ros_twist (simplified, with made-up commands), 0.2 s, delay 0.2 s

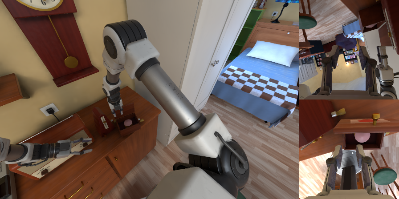R 597 -247 199, 9 -2 -100, -28 -96 -1, 30. L 542 -21 169, -24 -82 -52, 85 -44 29, 44. Camera 116 -58 779, 51 -50 -69, -70 -72 0

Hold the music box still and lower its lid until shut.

right_twist: {linear: {x: 0.086, y: -0.109, z: 0.019}, angular: {x: 0.02, y: 0.04, z: 0.01}}
right_gripper: {position: 0.030}
left_twist: {linear: {x: 0.006, y: -0.138, z: -0.105}, angular: {x: -0.42, y: 0.37, z: 0.44}}
left_gripper: {position: 0.044}
